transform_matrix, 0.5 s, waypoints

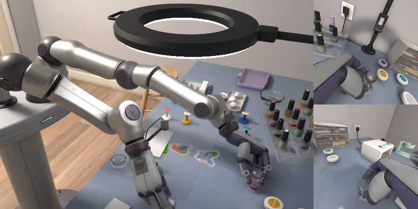R 718 114 28, 30 30 -90, 71 -71 0, 33, tips 17 29 137, 25 78 138, 6 78 138, -11 28 71. L 851 339 29, 51 -61 -61, -68 -72 15, 0, tips 16 -34 136, 24 -68 137, 6 -32 79, -11 -28 70. Camera 1043 -270 641, -59 61 -53, 72 69 0
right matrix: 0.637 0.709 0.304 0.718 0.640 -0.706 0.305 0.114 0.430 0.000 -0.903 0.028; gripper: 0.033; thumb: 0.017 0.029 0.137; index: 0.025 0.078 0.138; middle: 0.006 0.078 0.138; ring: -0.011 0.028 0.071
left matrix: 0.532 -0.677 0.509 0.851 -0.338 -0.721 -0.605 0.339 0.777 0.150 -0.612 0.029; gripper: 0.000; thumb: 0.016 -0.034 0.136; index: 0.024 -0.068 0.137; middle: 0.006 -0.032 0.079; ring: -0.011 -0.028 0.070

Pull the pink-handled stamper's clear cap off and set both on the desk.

right matrix: 0.636 0.710 0.301 0.717 0.641 -0.704 0.307 0.114 0.430 -0.002 -0.903 0.023; gripper: 0.037; thumb: 0.017 0.028 0.137; index: 0.025 0.081 0.137; middle: 0.005 0.080 0.138
left matrix: 0.531 -0.676 0.510 0.851 -0.336 -0.721 -0.606 0.338 0.778 0.150 -0.611 0.024; gripper: 0.002; thumb: 0.016 -0.032 0.136; index: 0.024 -0.069 0.138; middle: 0.005 -0.032 0.079; ring: -0.011 -0.028 0.071
